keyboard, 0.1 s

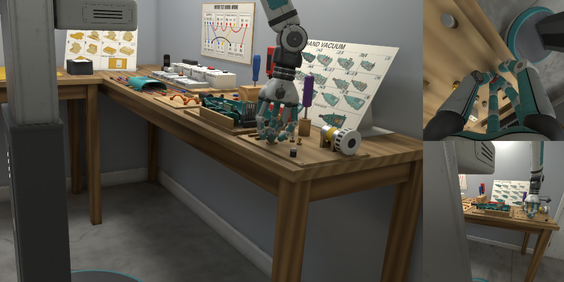R 169 294 1132, -15 99 -8, -45 0 89, 5, tips 0 -8 147, 28 -9 146, 6 9 148, -7 10 149, -27 -9 147. Base. Camera 1179, 1 27 96, 100 -4 0

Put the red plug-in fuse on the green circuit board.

> w1 i1 q1 l1 x5
